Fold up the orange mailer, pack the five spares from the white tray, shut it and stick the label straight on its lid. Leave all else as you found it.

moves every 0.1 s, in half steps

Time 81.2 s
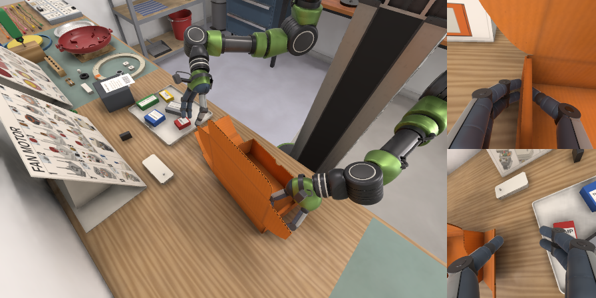C554 R476625375476583449443530577059t500461646i512537647m488537646e564583432 L535640293437562454441500580005t500515643i512493645m488493646e646583356

hold
hold
R500504500500500500500
hold
hold
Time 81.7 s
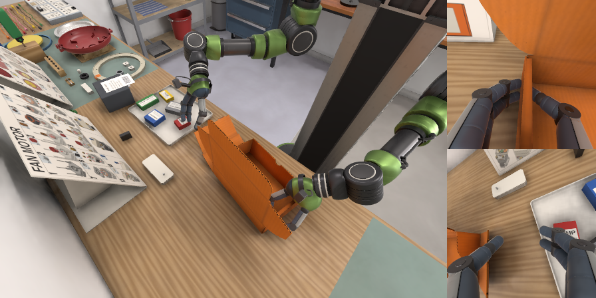C554 R475628374476583449444531577059t500461646i512537647m488537646e563583431 L535640293437562454441500580005t500515643i512493645m488493646e646583356

R512518490496502499500
R527530477490504500500
R533520468486504498500
R535494466480504499500
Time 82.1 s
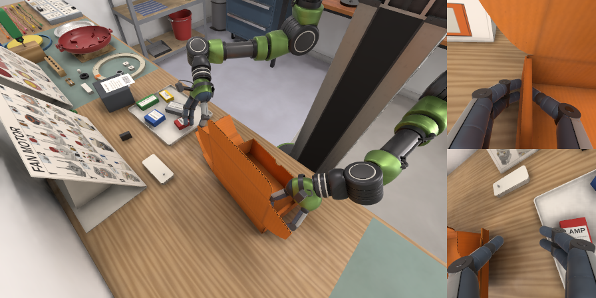C554 R478631372475581446445534576059t500462646i512537647m488537646e566583432 L535640293437562454441500580005t500515643i512493645m488493646e646583356

R537466455475506498500
R545450444471506499500
R555446430472508501500
R563452420474508504500
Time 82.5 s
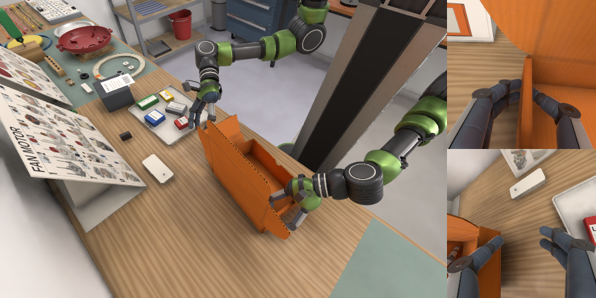C554 R484625364474573437447544573059t500462646i512537647m488537646e572583434 L535640293437562454441500580005t500515643i512493645m488493646e646583356

R568466413479510508500
R568480411484510511500t500499500
R566496414491510516500
R563510418495508517500
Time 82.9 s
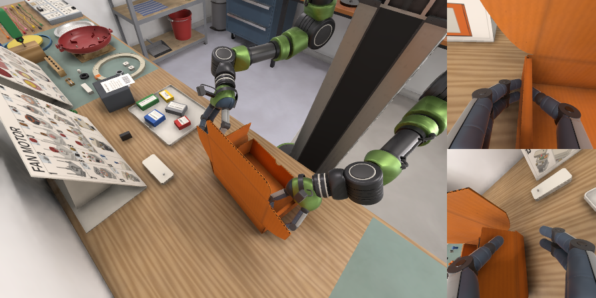C554 R494620350467566432449548571059t500462646i512537647m488537646e579582439 L535640293437562454441500580005t500515643i512493645m488493646e646583356

R558524425501506520500
R550534435505504519500
R538542451510504521500
R527546467512504522500t500498500
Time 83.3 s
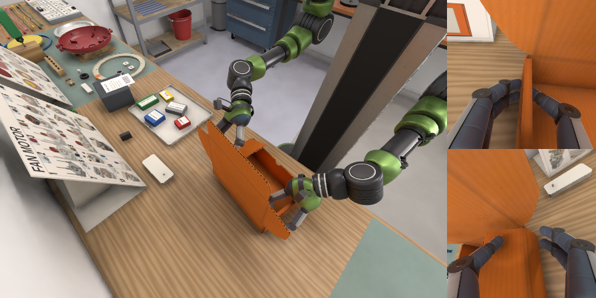C554 R501623341459563434447542574058t500462645i512537647m488537646e579581445 L535640293437562454441500580005t500515643i512493645m488493646e646583356

R515546483514504524500t500497500
R507546495519504527500
R498542502521502529500
R495538507523502529500
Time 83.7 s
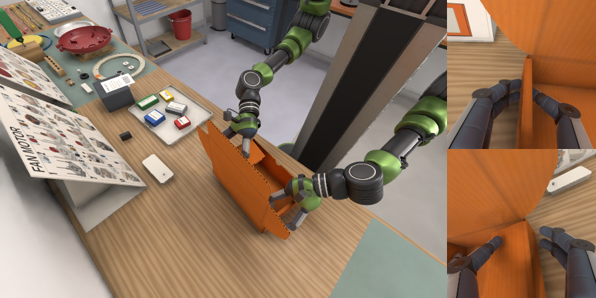C554 R503631338448562441444527578060t500460645i512537647m488537646e577581447 L535640293437562454441500580005t500515643i512493645m488493646e646583356

R493526507518500521500
R495514505512500512500t500501500
hold
Rt500502500
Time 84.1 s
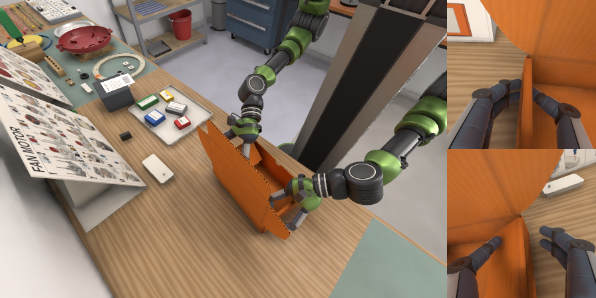C554 R502634339443562446442516580061t500459645i512537647m488537646e577581448 L535640293437562454440500580005t500515643i512493645m488493646e646583356

hold
Rt500503500
R500502500502500500500t500501500i500496500m500496500
R500508498509500505500t500500501i500495500m500495500
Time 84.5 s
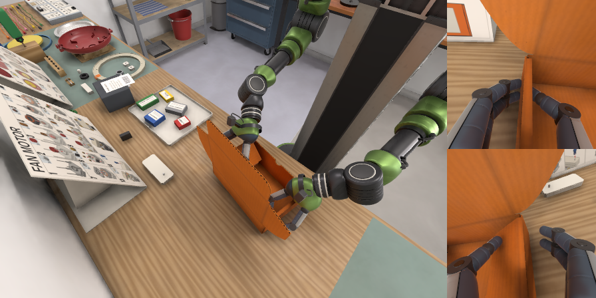C554 R502634339443562446442516580060t500460645i512537647m488537646e577581448 L535640293437562454440500580005t500515643i512493645m488493646e646583356

R501512496517500507500t500499500i500495500
R501514494524500510500i500495500m500495500
R499514496526500510500i500495500m500495500
R500512498526500510500i500495500m500495500
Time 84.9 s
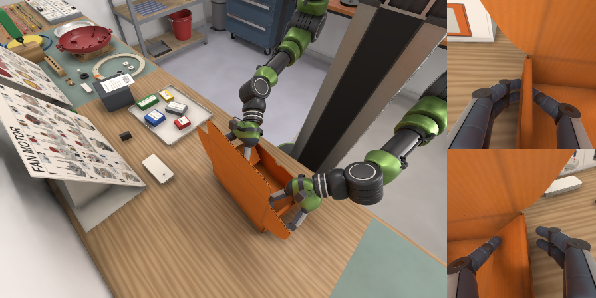C554 R502636339440564452441505581056t500458645i512531647m488531647e575581447 L535640293437562454440500580005t500515643i512493645m488493646e646583356

R498510500524500508500i500495500m500495500
R498508500517500507500i500495500m500495500
R498504500513500504500i500495500m500495500
Ri500495500m500495500
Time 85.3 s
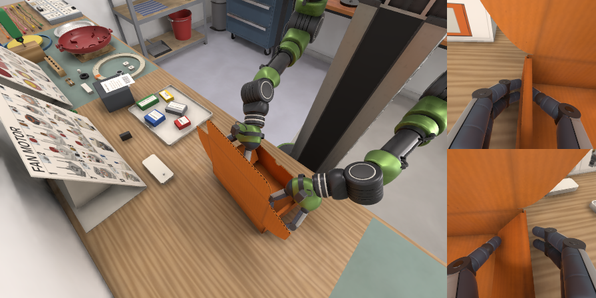C554 R502637339437566459441495581050t500458645i512525647m488525646e573581446 L535640293437562454440500580005t500515643i512493645m488493646e646583356

R498502500505500503500i500495500m500495500
R498502500505500503500i500495500m500495500
Ri500495500m500495500
R498502500502502500500i500495500m500495500
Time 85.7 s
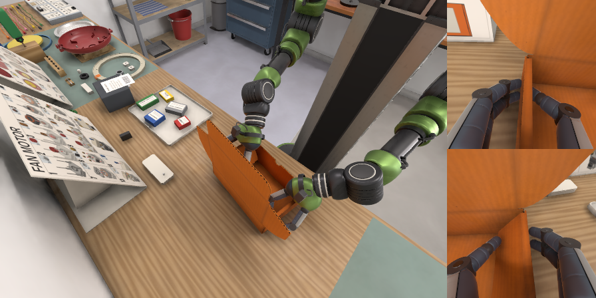C554 R502637339437567461441492581044t500458645i512519647m488519646e573582446 L535640293437562454440500580005t500515643i512493645m488493646e646583356

R498502502498500498500i500495500m500495500
R496502503495500497500i500495500m500495500
R497502505493500495500i500499500m500495500
R496502503490500491500m500495500
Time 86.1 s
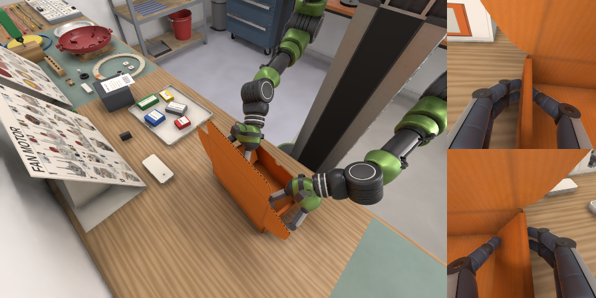C554 R502637339437567460442494581040t500457645i512515647m488514647e573581446 L535640293437562454440500580005t500515643i512493645m488493646e646583356

R498500502488500492500i500498499m500499500
R498500502486500490500t500511499i500492497m500494497
R498500500486500490500t500520497i500486495m500488495
R498500500486500490500t500526495i500482493m500482492
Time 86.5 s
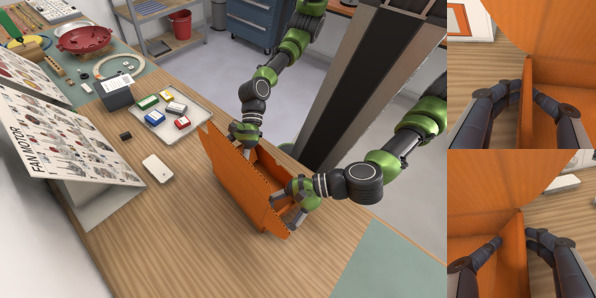C554 R502637340441567455441502581032t500464645i512512646m488513646e574581446 L535640293437562454441500580005t500515643i512493645m488493646e646583356

R498500500486500490500t500519496i500483493m500482492
R500500500486500490500t500516496i500478491m500476490
R502500498486500490500t500511497i500478491m500476490
R504500497486500490500
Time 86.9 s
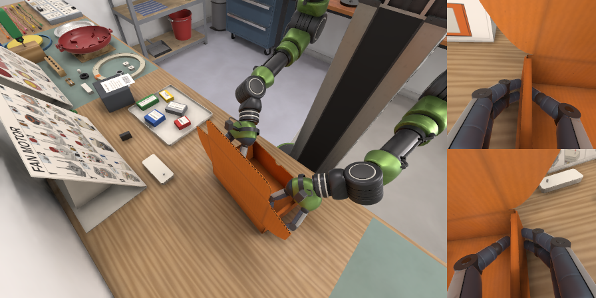C554 R501638340443567451442510581015t500476643i512507645m488509646e575581446 L535640293437562454441500580005t500515643i512493645m488492646e646583356

R504500497486500490500m500477489
R506500497486500490500t500513496
R505498495486498490500
R505498495486498490500i500483491
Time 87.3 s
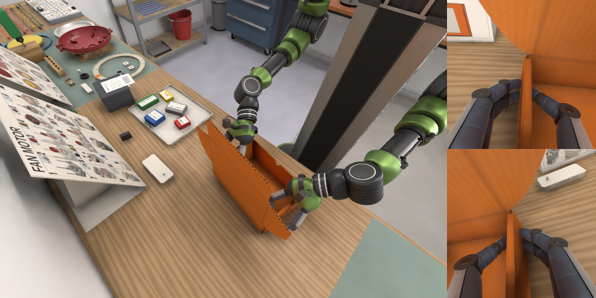C554 R501638340447566447443519580013t500475643i512504645m488507646e576581446 L535640293437562454441500580005t500514643i512492645m488492646e646583356

R505498495486498490500 Lt500493498i500508497
R505498495488500492500
R507498495491500493500i500484492m500477488
Ri500485492
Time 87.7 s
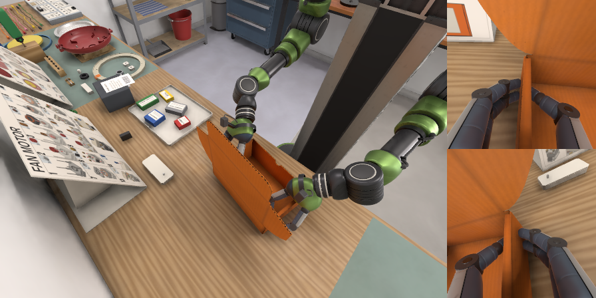C554 R501638341449565443444525579011t500477643i512503645m488507646e577581445 L535640293437562454441500580005t500514643i512492645m488492646e646583356

Rt500510497
hold
hold
R510500490511496502500t500507498i500489495m500482492
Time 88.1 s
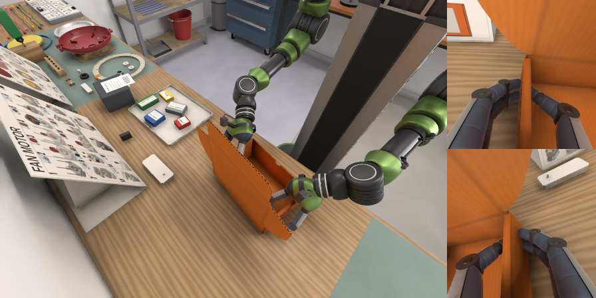C554 R501638341449564443444526579010t500477643i512502645m488507646e577581445 L535640293437562454441500581005t500514643i512492646m488492646e646583356

R510502488526496508500t500502499i500496498m500494497
R512502486539496512500t500499500i500501500m500501500
R513506484547496512500t500497500i500501499m500502500
R511512484549498514500t500495501i500500499m500502500
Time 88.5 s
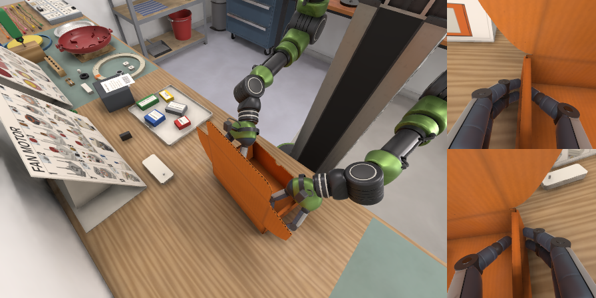C554 R502638339446571454441508581020t500475643i512511647m488513647e574582445 L535640293437562454441500580005t500514643i512492646m488492646e646583356

R508514486549500514500t500497500i500498498m500500499
R503512491541502513500i500494497
R501508494535502512500i500492497m500496498
Ri500489496
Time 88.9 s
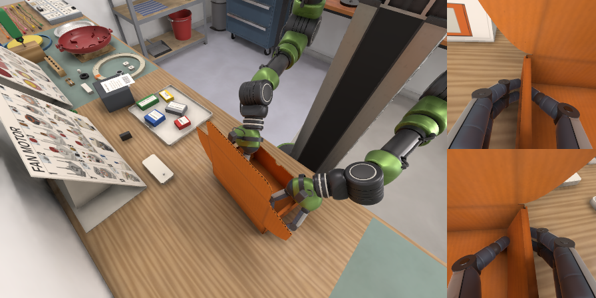C554 R502639339441575470442486580024t500473643i512514647m488514647e570582442 L535640293437562454441500580005t500514643i512492646m488492646e646583356

Ri500488496m500496498
Ri500487495m500496498
Ri500486494
R502502498502500500500i500485494m500496499
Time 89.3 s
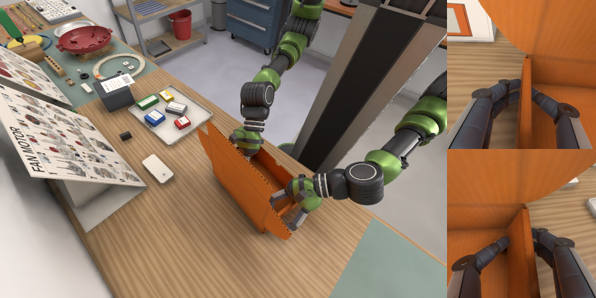C554 R502640339440575473443483580023t500473643i512513647m488512646e569583441 L535640293437562454441500580005t500514643i512492646m488492646e646583356

Ri500484494m500496499
Ri500483493
Ri500482493m500496499
Rt500500502i500491497m500497499
Rt500509499i500489496m500492497
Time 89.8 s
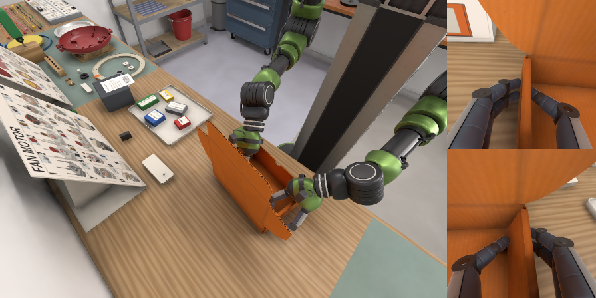C554 R502640339440575473443483580022t500472644i512512647m488511646e569583441 L535640293437562454441500580005t500514643i512492646m488492646e646583356

R502502498502498502500t500518495i500484493m500486494
Rt500520493i500481492m500484493
Rt500517494i500478490m500481492
R502502498t500513496i500478490
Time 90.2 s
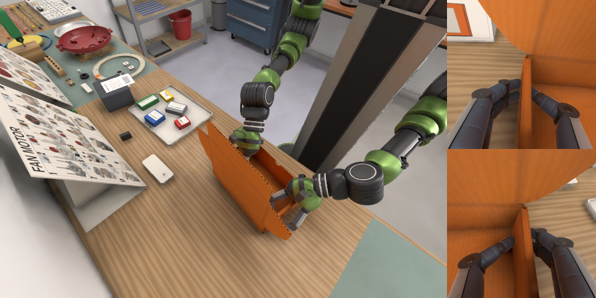C554 R502640339439575474443481580010t500483642i512511646m488509645e569583441 L535640293437562454441500580005t500514643i512492646m488492646e646583356

R502502500497500496500i500478490m500482492
R502502500490500491500t500505498i500479490m500483492
R502502500484500487500
R502502500477500484500
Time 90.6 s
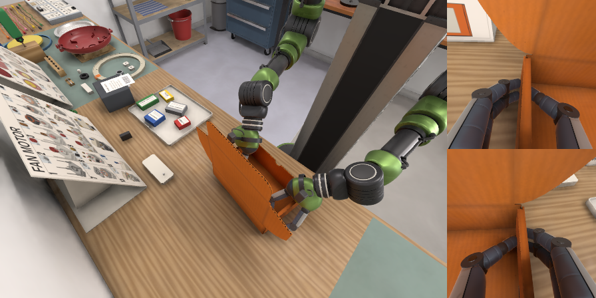C554 R501640340441576471443486581004t500486641i512508645m488506645e570582442 L535640293437562454441500580005t500514643i512492646m488492646e646583356

R502502500474500480500i500481491
R502502500472498480500i500482491
R502502500472498478500
R502502500472498480500t500508497i500484492
